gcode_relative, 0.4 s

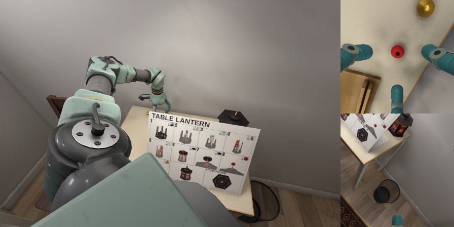R 380 -260 418, 34 78 -52, 92 -39 2, 142, tips 0 -82 147, 71 41 147, -71 41 147. L 405 604 51, 0 0 -100, 0 100 0, 69, tips 0 42 146, 37 -22 146, -37 -21 146. Base. Head 52 47. Camera 73 64 715, 41 54 -73, 79 -61 0

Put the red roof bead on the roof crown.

T2 G91 G1 X-0.2 Y0.4 Z-0.9 A0.0 B0.0 C0.0 S68.8
